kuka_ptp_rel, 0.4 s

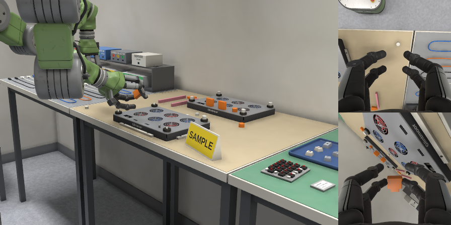R joints -57 -41 51 83 -35 -76 -46, 442 18 110, 87 -2 -48, -35 67 -65, 42, tips 18 -29 147, 18 29 147, -18 22 146, -18 -23 146. L joints 22 -15 65 65 117 151 5, 451 351 134, 0 0 -100, 0 100 0, 34, tips 18 25 147, 18 -25 146, -18 -25 147, -18 25 146. Torso joints 754. Base. Camera -280 -956 382, 64 72 -26, 75 -66 1

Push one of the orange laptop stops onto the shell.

R: PTP_REL {A1 -3.58, A2 0.66, A3 -2.30, A4 -5.59, A5 -16.11, A6 2.64, A7 -22.70}
R: GRIP(41.3)
